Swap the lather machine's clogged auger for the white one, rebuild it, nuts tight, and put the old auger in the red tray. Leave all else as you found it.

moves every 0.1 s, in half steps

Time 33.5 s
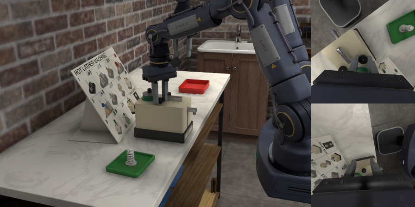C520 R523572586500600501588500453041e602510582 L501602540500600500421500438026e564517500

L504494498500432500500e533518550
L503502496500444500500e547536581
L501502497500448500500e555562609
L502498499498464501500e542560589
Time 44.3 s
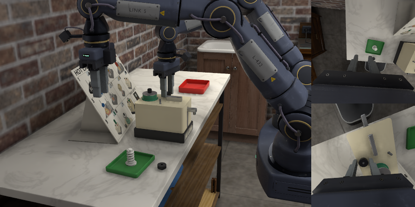C520 R508602559500600500435500424035e580520579 L461572475500600500534500594030e539523469

R502498499500622500500
R502498499500620500500
R503500501500622500500
R503500501500620500500e499492464
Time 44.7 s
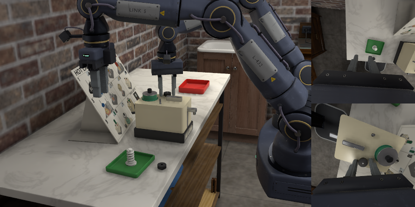C520 R508603559500600500400500504035e581518573 L461572475500600500534500594030e539523469

R503500501500622500500
R504498498500622500500
R504498500500622500500
R503498501500618500500
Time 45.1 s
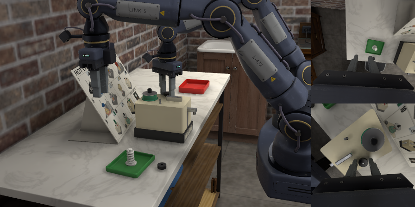C520 R508602559500600500441500580035e582517566 L461573475500600500534500594030e539523469

R503498501500618500500
R503498501500622500500
R503500501500620500500e495502457
R503500501500620500500
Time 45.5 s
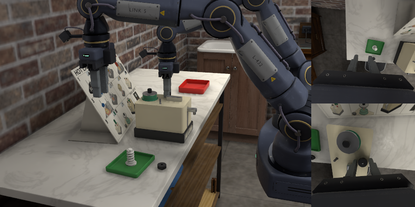C520 R508603559500600500526500597035e582516558 L461573475500600500534500594030e539523469

R502498499500620500500
R503498501500622500500
R503498501500620500500
R503500501500618500500
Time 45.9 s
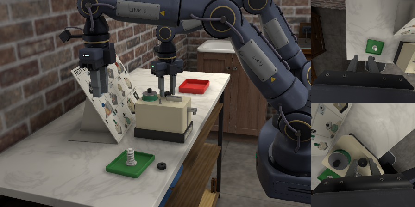C520 R508603559500600500592500540035e581517550 L461573475500600500534500594030e539523469

R503500501500618500500
R503498501500622500500
R503498501500624500500e491516453
R502498499500620500500
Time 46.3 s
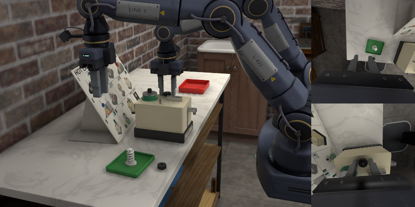C520 R508603559501600500588499452035e580519541 L461572475500600500534500594030e539523469

R502500499500622500500
R501500502500620500500
R504498503500622500500
R503498501502622499500
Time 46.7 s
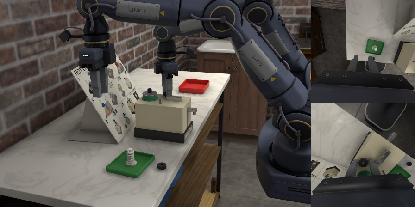C520 R508602559500600499518499402035e579523533 L461573475500600500534500594030e539523469

R503500501502612499486e487528459
R503500501501570502500
hold
hold
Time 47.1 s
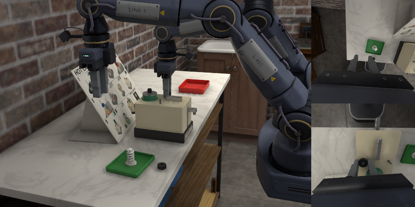C520 R508603559500600500476500403026e577527527 L461573475500600500534500594030e539523469

R503498501
hold
R503498501500500500494
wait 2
R503498501500450500500
R503498501500400500500
R503498501499380498500
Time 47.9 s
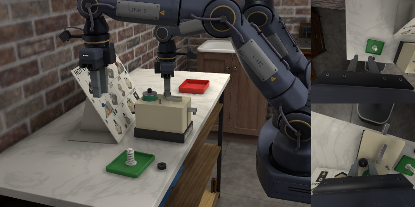C520 R508603559500600500512500401026e578524530 L461572475500600500534500594030e539523469

R503498501499382498500
R503498501500380500500e504484538
R503498501498380501500
R503498501498380501500
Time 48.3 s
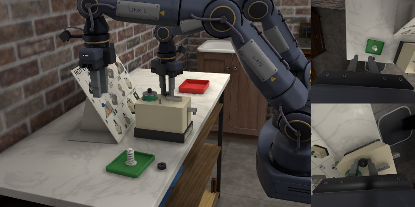C520 R508603559500600501585500447026e580520539 L461573475500600500534500594030e539523469

R503498501498380501500
R503498501499378498500
R503498501499380498500
R503498501500380500500e501496536
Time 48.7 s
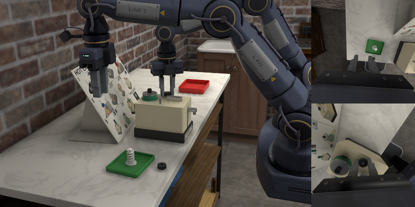C520 R508603559500600501594500533026e581517548 L461573475500600500534500594030e539523469

R503498501500380500500
R503498501500378500500
R503498501499380498500
R503498501499380498500
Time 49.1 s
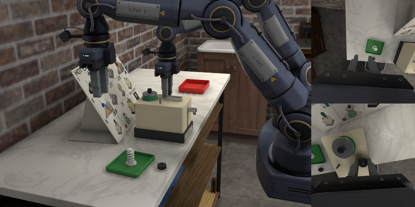C520 R508602559500600500534500594026e582516557 L461572475500600500534500594030e539523469

R503498501500378500500
R503498501500380500500
R503498501500378500500e497504529
R503498501500376500500
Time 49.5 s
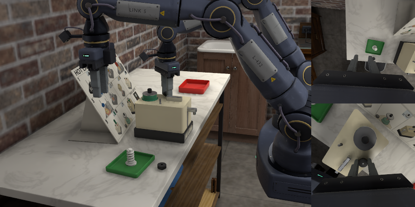C520 R508602559500600500447500585026e582517564 L461573475500600500534500594030e539523469

R503498501500380500500
R503498501500378500500
R503498501499380498500
R503498501499380498500
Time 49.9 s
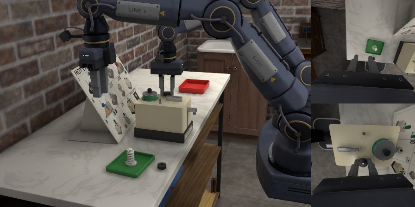C520 R508602559500600500401500511026e581518571 L461573475500600500534500594030e539523469

R503498501500378500500
R503498501498378501500
R503498501500380500500e494510523
R503498501500380500500
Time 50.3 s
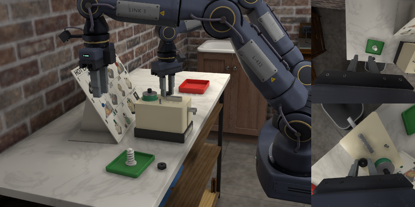C520 R508602559500600500429500430026e580520578 L461573475500600500534500594030e539523469

R503498501500386500510
R503498501500430500509
R503498501500472500500
hold
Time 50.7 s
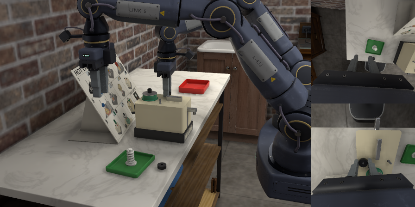C520 R508602559500600500476500403034e580521581 L461572475500600500534500594030e539523469

hold
hold
R503500501500510500500
R503500501500550500500
